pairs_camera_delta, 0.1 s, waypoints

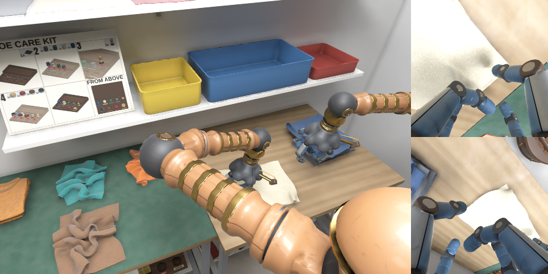R 412 81 1047, -7 65 75, -94 21 -27, 54, tips 0 -45 179, -21 0 142, 0 29 179, -72 0 179. L 129 229 1087, -21 79 58, 23 62 -75, 89, tips 0 44 179, -21 0 142, 0 -64 179, -72 0 179. Base. Camera 920, 1 -77 -64

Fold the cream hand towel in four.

R: position x=+0 y=+0 z=+0 grip=-1 thumb thumb_x=+0 thumb_y=+0 thumb_z=+0 index index_x=+0 index_y=+0 index_z=+1 middle middle_x=+0 middle_y=+0 middle_z=+0 ring ring_x=+0 ring_y=+0 ring_z=+0 | L: position x=+32 y=-57 z=-16 rotation rx=-0.1 ry=+0.3 rz=+0.3 grip=+1 thumb thumb_x=+0 thumb_y=+0 thumb_z=+0 index index_x=+0 index_y=+0 index_z=+0 middle middle_x=+0 middle_y=+0 middle_z=+0 ring ring_x=+0 ring_y=+0 ring_z=+0 | base forward=+0 left=+0 turn_left=+0.0
